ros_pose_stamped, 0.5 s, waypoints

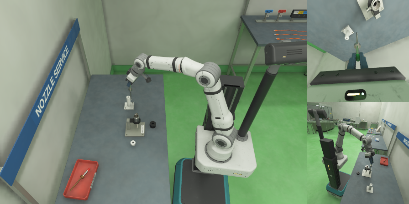R -174 -582 315, -15 -40 -90, 94 -34 0, 11. Base. Camera 848 -293 1244, -69 -9 -72, -14 99 0
pose: {position: {x: -0.1736, y: -0.5824, z: 0.3153}, orientation: {x: 0.797, y: 0.562, z: -0.181, w: 0.126}}
gripper: {position: 0.0111}
base: {forward: 0.0000, left: 0.0000, turn_left: 0.000}

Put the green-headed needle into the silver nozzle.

pose: {position: {x: -0.0637, y: -0.5278, z: 0.3014}, orientation: {x: 0.764, y: 0.607, z: -0.172, w: 0.132}}
gripper: {position: 0.0000}
